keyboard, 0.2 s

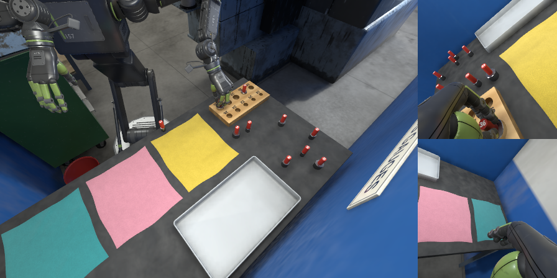R -444 432 462, 0 100 0, 7 0 -100, 96, tips 15 -12 123, 21 106 124, 4 106 125, -13 107 122, -28 104 102. L 39 640 627, 1 100 -2, -64 2 77, 7, tips 15 -32 124, 24 -50 125, 7 -57 126, -10 -43 56, -22 -41 51. Base. Camera 705, -1 83 56, 100 1 0

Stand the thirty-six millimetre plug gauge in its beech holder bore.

L> a1 f3 x7
